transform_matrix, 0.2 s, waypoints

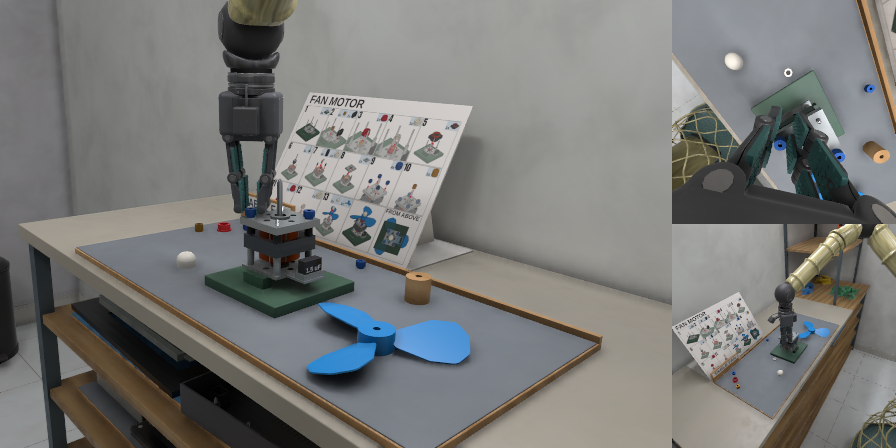R 710 -110 139, 1 0 -100, 48 -88 1, 18. Camera 52 -647 326, 83 50 -26, 52 -85 3
matrix: 0.877 0.481 0.006 0.710 0.481 -0.877 -0.004 -0.110 0.003 0.006 -1.000 0.139; gripper: 0.018

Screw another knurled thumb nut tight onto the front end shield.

matrix: 0.878 0.479 0.000 0.694 0.479 -0.878 -0.003 -0.119 -0.001 0.003 -1.000 0.139
